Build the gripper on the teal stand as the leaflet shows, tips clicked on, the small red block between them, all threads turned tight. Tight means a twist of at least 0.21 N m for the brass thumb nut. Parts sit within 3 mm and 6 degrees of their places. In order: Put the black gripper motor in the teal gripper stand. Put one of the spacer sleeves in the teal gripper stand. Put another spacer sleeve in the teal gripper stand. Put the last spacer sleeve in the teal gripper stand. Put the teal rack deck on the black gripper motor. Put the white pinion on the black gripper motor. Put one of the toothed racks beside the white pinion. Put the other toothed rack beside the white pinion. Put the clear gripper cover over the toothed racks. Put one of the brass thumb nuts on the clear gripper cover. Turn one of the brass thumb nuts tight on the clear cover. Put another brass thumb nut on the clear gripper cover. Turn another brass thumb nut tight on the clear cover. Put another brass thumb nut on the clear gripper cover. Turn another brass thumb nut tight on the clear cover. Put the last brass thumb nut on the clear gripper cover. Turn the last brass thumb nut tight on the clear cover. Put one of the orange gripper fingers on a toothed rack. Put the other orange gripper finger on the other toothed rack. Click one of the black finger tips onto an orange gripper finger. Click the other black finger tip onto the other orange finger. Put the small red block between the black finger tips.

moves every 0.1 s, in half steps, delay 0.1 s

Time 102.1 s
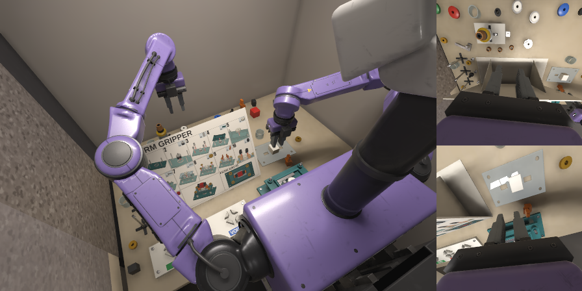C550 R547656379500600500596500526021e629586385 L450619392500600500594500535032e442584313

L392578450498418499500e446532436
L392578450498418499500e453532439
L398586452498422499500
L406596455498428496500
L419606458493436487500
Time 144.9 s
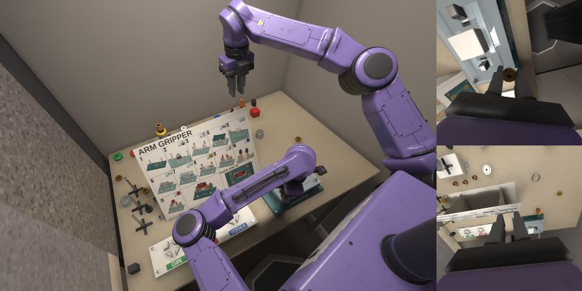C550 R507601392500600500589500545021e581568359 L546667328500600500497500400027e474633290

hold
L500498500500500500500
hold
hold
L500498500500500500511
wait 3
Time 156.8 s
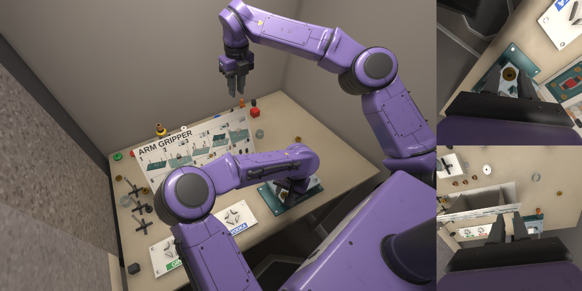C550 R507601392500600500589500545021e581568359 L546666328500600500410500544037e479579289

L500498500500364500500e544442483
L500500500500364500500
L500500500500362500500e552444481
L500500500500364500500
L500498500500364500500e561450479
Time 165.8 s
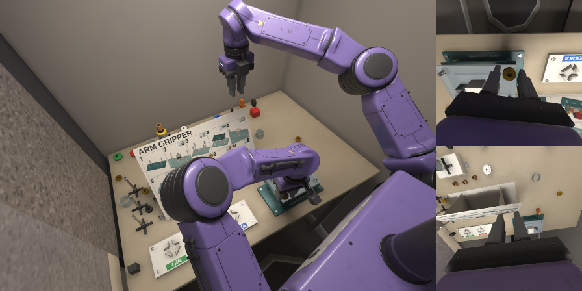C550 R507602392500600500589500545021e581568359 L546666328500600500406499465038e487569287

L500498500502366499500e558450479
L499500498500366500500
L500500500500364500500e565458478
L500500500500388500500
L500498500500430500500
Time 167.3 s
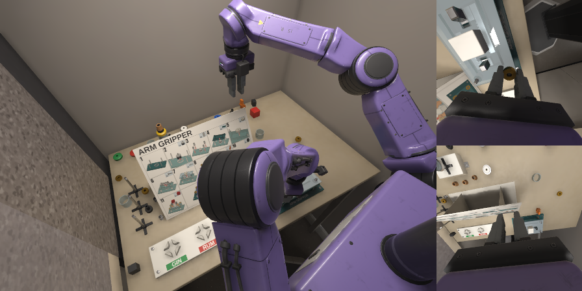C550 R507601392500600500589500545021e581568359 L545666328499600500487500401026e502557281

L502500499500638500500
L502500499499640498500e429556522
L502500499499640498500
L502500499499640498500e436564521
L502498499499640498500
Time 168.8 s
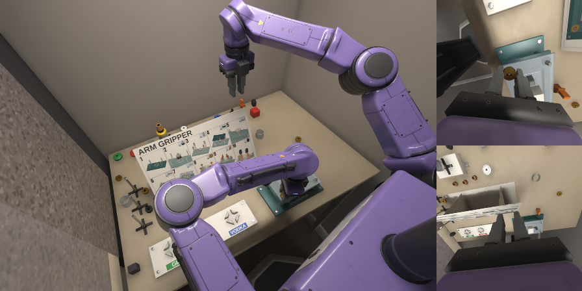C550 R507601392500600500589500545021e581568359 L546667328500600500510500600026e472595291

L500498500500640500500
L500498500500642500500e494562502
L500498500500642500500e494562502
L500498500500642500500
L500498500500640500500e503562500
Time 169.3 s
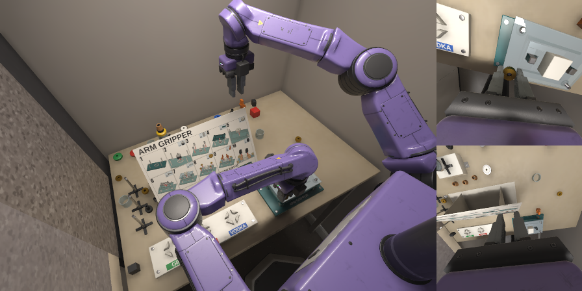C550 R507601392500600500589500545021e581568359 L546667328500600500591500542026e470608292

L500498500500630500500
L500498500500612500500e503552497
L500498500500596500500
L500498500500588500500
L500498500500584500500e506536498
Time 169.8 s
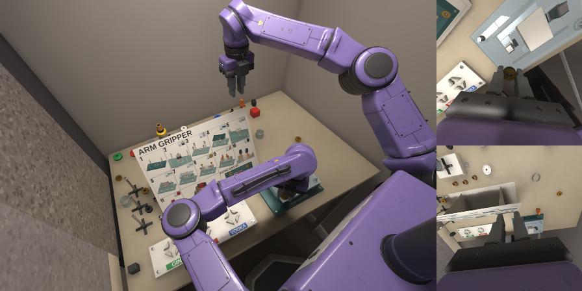C550 R507601392500600500589500545021e581568359 L546667328500600500591500459026e471619291

L500498500500584500500
L500498500500586500500
L500498500500586500500e510538496
L499498498500586500500
L500500500500584500500
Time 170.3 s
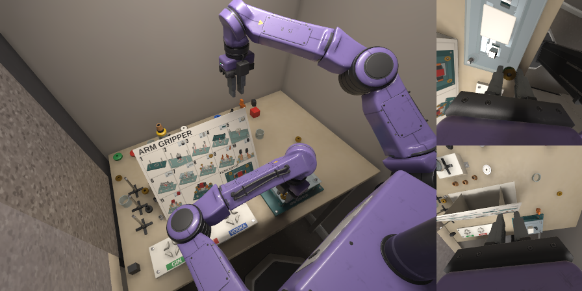C550 R507601392500600500589500545021e581568359 L546666328500600500551500414027e472627291

L500500500500570500500
L500500500500544500500
hold
hold
hold
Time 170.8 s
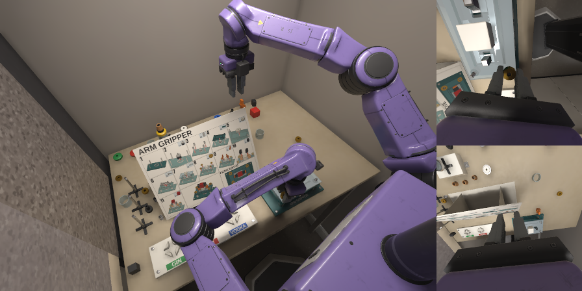C550 R507601392500600500589500545021e581568359 L546666328500600500517500401027e474631290

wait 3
L500504500e506510500
hold
hold
L500504500500502500500
hold
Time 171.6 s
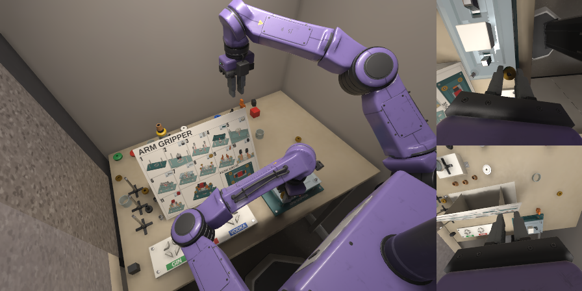C550 R507601392500600500589500545021e581568359 L546666328500600500517500401027e474632290

hold
L500504500500502500510
hold
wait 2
L499494498
L496468498500496500500
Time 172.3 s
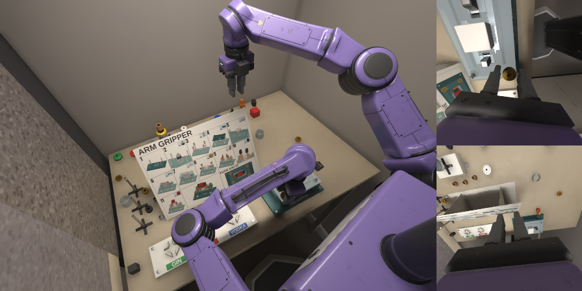C550 R507602392500600500589500545021e581568359 L546667329500600500516500401037e474633290

L486438499500490500500
L459416501500470500500
L432408501500450500500e446406478
L411406501500436500500e438406461
L402406500499430498500e436404447
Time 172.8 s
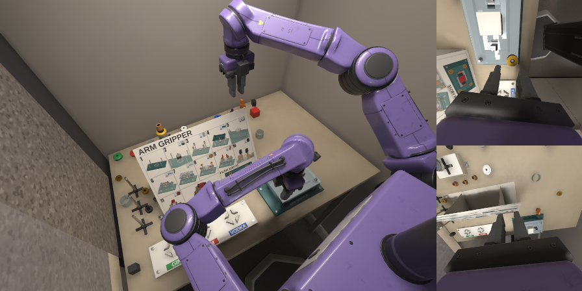C550 R507601392500600500589500545021e581568359 L540655329500600501530501405037e468621289

L399406500499428498500e439408439
L402406500500428500500e452406438
L409414499498432501500e460416439
L421428500498442501500
L442462500498456501500
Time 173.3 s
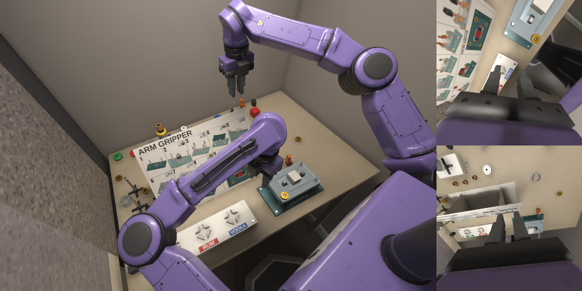C550 R507602392500600500589500545021e581568359 L519635329500600501573500432037e456602277

L463492500500472500500
L482508500
hold
L497504500
hold
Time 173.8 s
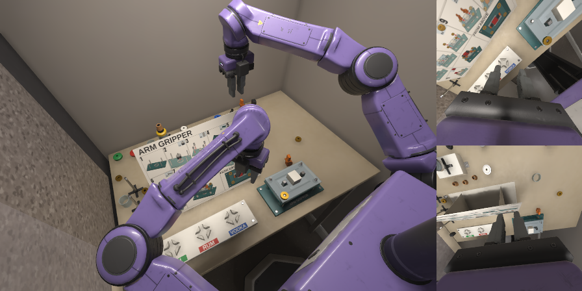C550 R507602392500600500589500545021e581568359 L511632329500600500586500448037e453597272

hold
hold
B503500495
B513500481
B526499463
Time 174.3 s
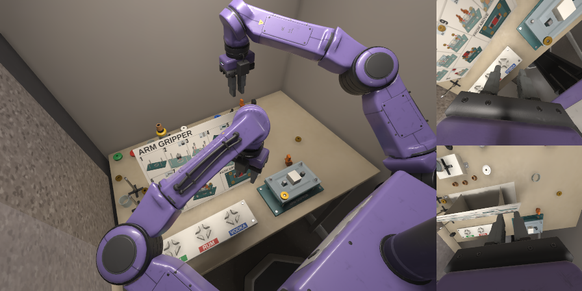C550 R508601393500600501590500544021e581568359 L511632330500600501585500447037e453597272

R499506511 L499502511 B535498449
R501508516 L500504514497500500500 B537498446
B533499453
B523499467
B510500484
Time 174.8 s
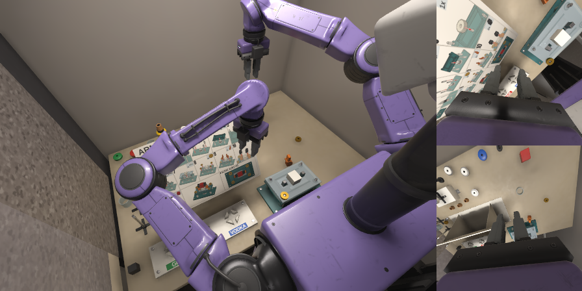C550 R523603419500600499596500528021e590568370 L516632356500600499574500433037e449597307

R497492485
R496494489 L499496489
L497500498
hold
hold
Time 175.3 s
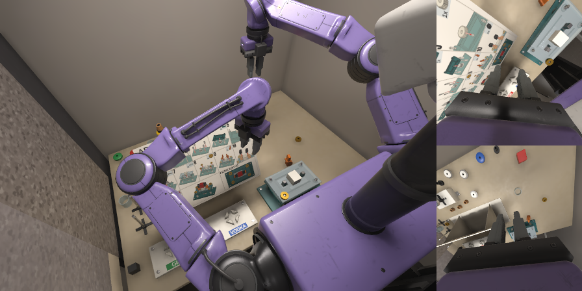C550 R525601418500600500596500527021e591568372 L516632356500600500574500432037e448597312

hold
hold
hold
hold
hold
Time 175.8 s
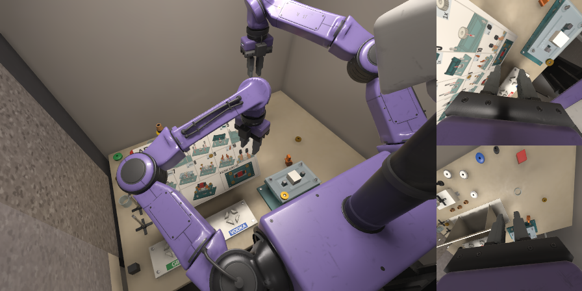C550 R525601419500600500596500527021e591568372 L516632356500600500573500432037e448597312

hold
hold
L477490507500474500500
L449480517500446500500
L420468529500414500500
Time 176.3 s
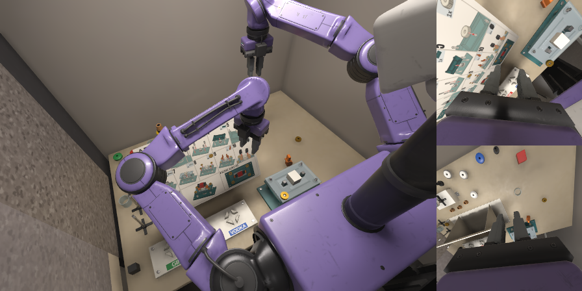C550 R525601419500600500596500527021e591568372 L515631357500600500578500438037e448597311

L400460534500396500511e472456448
L389456536500384500500
L385454535500380500500
L384452532502378501500
L386454531502376501500e494454455
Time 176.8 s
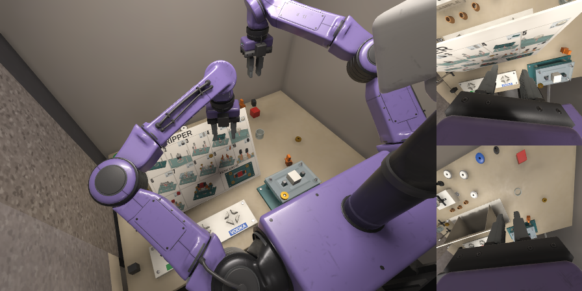C550 R525601419500600500596500527021e591568372 L493623364500600499599500512048e443587301

L385462528502376501500e495464461
L383474524500376500500e496472466
L383484521500378500500e496476469
L384492516499378502500e498480476
L385498515499378502500
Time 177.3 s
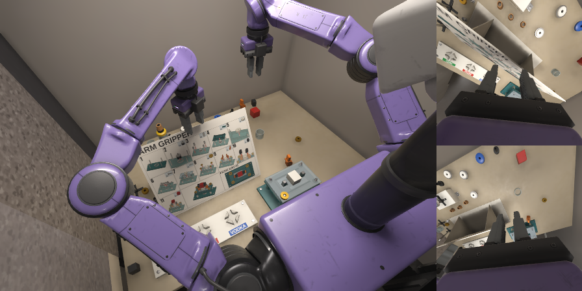C550 R525601419500600500596500527021e591568372 L468616370501600500551500586048e441579292

L385500512500376503500
L384500509500376503500
L384500506502378501500e503490492
L384508504502378501500e500498500
L385524502502380501500
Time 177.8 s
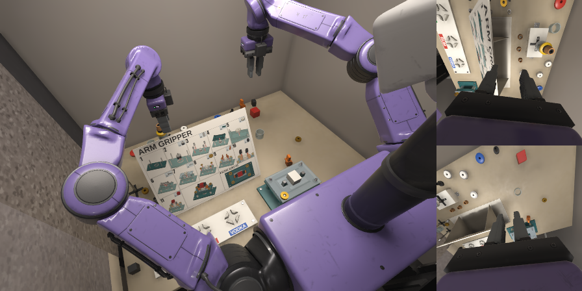C550 R525602419500600500596500527021e591568372 L444616372500600500463500593048e442575289

L386546498500382500500
L390566496500384500500
L392578493503386500500
L392584493506388499500e483532499
L392586490509388502500e479536494
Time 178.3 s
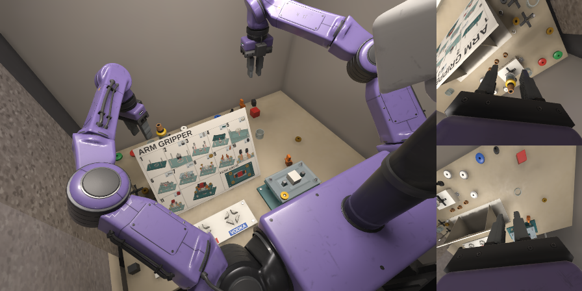C550 R525601419500600500596500527021e591568372 L420628371501600501405501532048e441577290

L391588487512390501500
L397592486513394503500
L404598484512402504500
L411604484511410506500
L417610484510414507500
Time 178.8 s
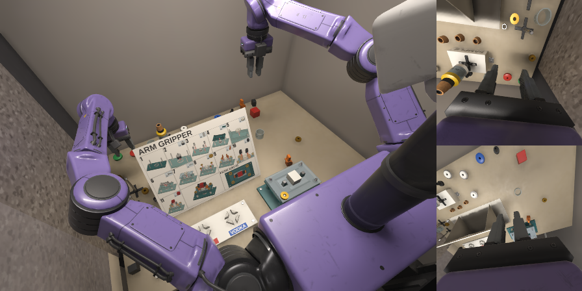C550 R525601419500600500596500527021e591568372 L398647369496600507410500456048e437585290

L418612482508418506500
L421608482507420508500e494556524
L428598482507430508500
L439584484504440508500
L454566487504454505500
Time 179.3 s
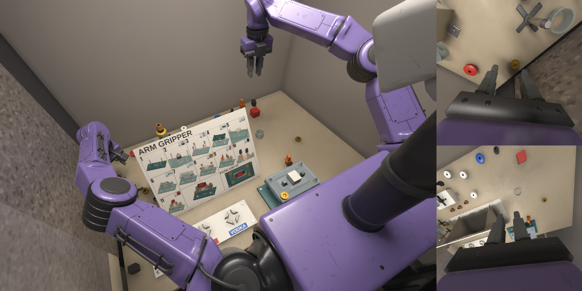C550 R525601419500600500596500527021e591568372 L381669365487599507450500413048e436595294

L470546492502468504500
L484528495502482504500
hold
hold
hold
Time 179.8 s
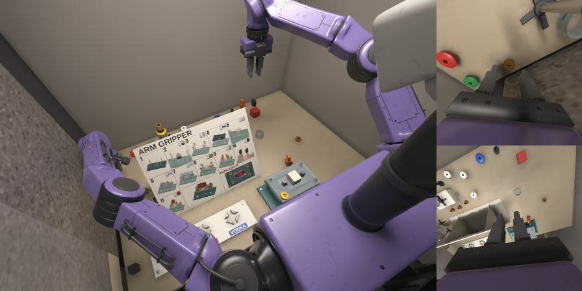C550 R525602419500600500596500527021e591568372 L375677363483598505468500405048e437602298

L502498501500500500500
hold
hold
L500500500
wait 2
L502520501
L502540501
L503548500
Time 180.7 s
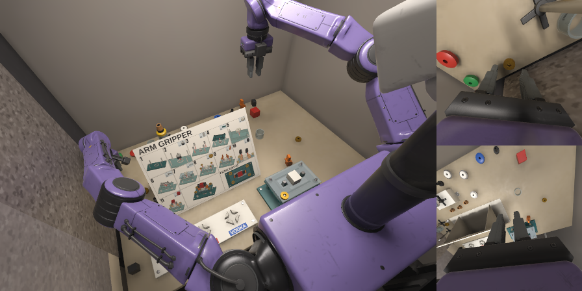C550 R525601419500600500596500527021e591568372 L375678363483598506468500405048e437602298

L500542500
L500526500
hold
hold
L502500501500500500460
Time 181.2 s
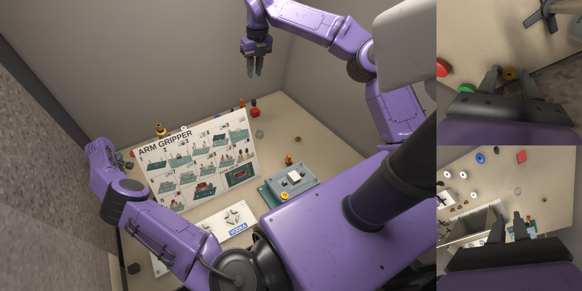C550 R525602419500600500596500527021e591568372 L375685363483598505468500405048e437606300

L500500500500500500460
L500500500500500500467
hold
hold
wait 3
L515470504
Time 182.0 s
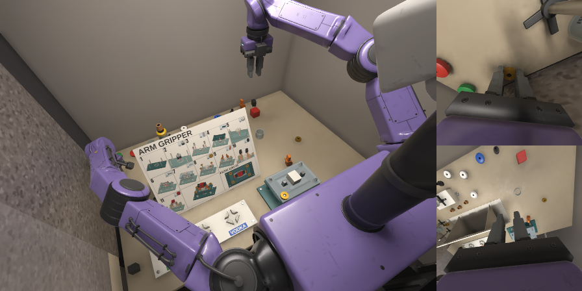C550 R525601419500600500596500527021e591568372 L376685363483598505468500405027e437607300

L530438508
L549406512
L560392514e500418467
L568386517
L571384519
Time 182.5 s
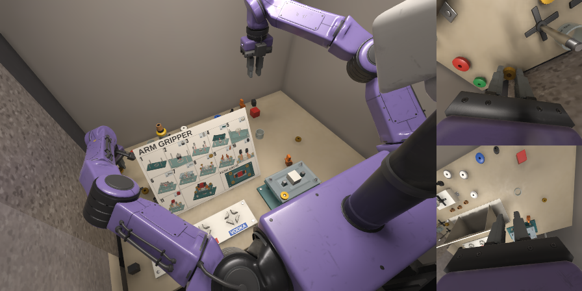C550 R525601419500600500596500527021e591568372 L383670366483598506468500405027e437595295

L572386518
L575388520
L583394521e523440487
L590400524
L599410526
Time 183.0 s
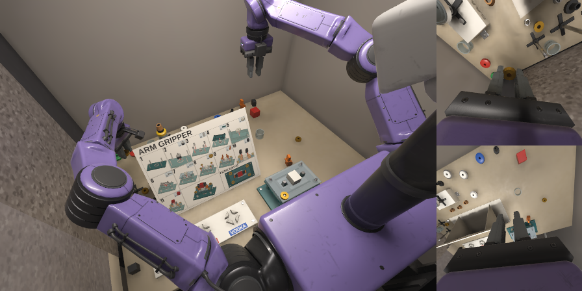C550 R525601419500600500596500527021e591568372 L399647370483598506468500405027e441579291

L605418528
L609422529
L611424530e543454510
L612424531e543460513
L612424531
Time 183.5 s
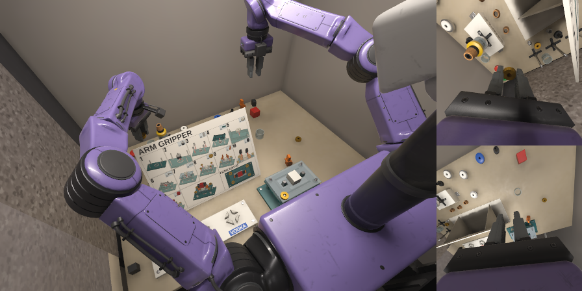C550 R525602419500600500596500527021e591568372 L421630376483598506468500405027e448568291

L611426530
L608426530
L600432527
L587442524e543480520
L567454518
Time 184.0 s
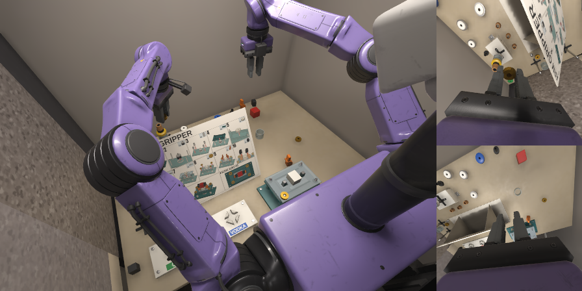C550 R525601419500600500596500527021e591568372 L444615382483598505468500405027e459560295

L546468513
L525482507
hold
hold
hold
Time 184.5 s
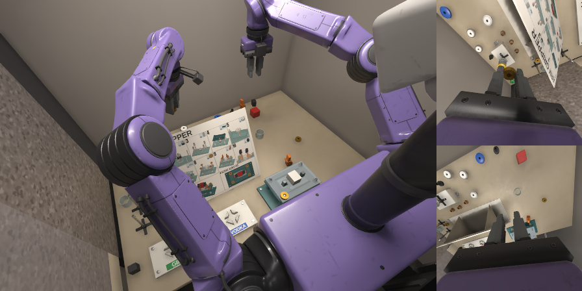C550 R525601419500600500596500527021e591568372 L452609384483598505468500405027e464558297

hold
B496500497
B484500487
B468501473
R510494490 L512492491 B456501463
R515490486 B449502459
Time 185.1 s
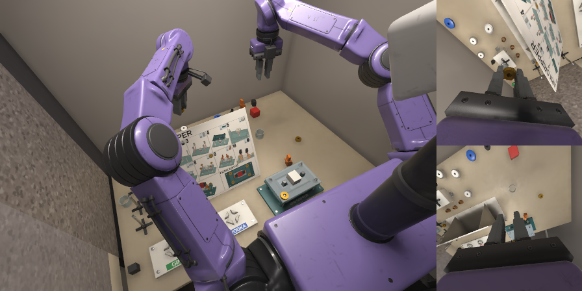C550 R536603414501600499598499521021e598568364 L461611384484599506462499407027e468558295

B449502458
B455501463
B468501475
B485500487
R492506512 L490508511
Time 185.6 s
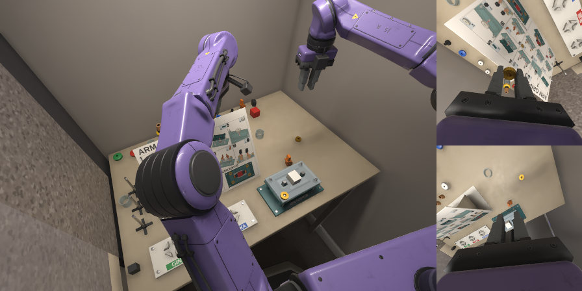C550 R565601392500600501600500508021e620568336 L487608372484598509451500413027e482558286

hold
hold
hold
hold
hold
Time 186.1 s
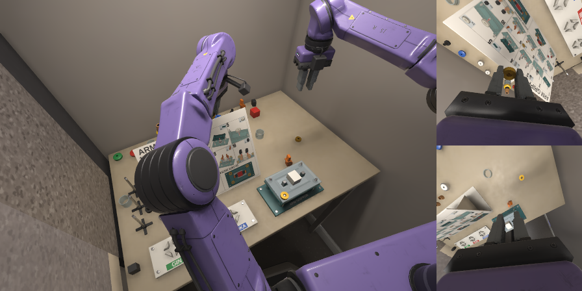C550 R564601394500600500600500508021e620568335 L485609373484598508451500413027e482558286

R499502502
hold
L500500500
hold
hold
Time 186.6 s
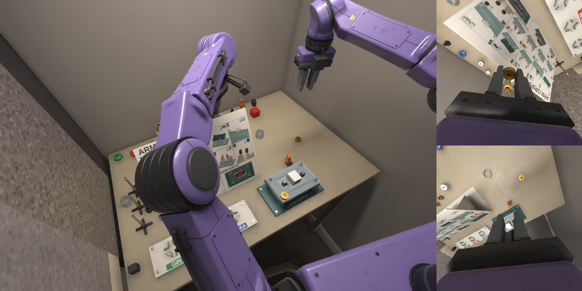C550 R564602394500600500600500508021e620568335 L485610374484598508451500413027e482558286

hold
L521520490500494500500
L543540477500488500500
L567560465500484500500
L581568456500480500500
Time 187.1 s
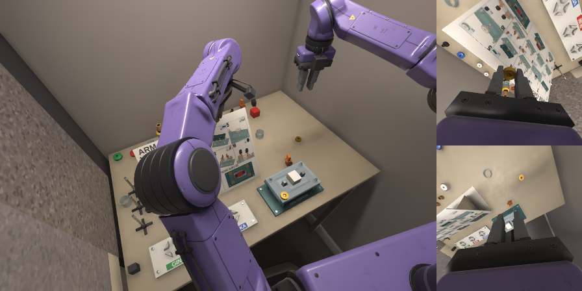C550 R564602394500600500600500508021e620568335 L490614371484598508454500411027e482557285

L587576452500478500500e523482489
L588580450500478500500e527486496
L588580450499478497500
L588580450499478497500
L590580451501476498500
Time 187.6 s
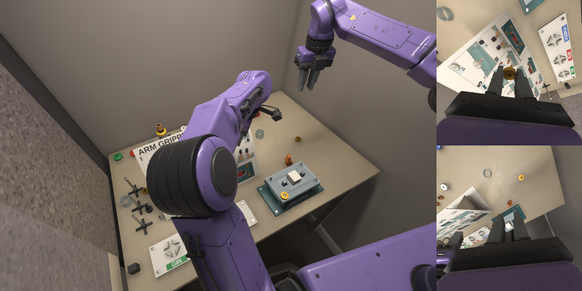C550 R564602394500600500600500508021e620568335 L508630361483598505469500405027e488553283

L590580451500476500500
L590580451500478500500e556498517
L587578452500478500500e555502519
L578572457501480498500
L566562462501482498500
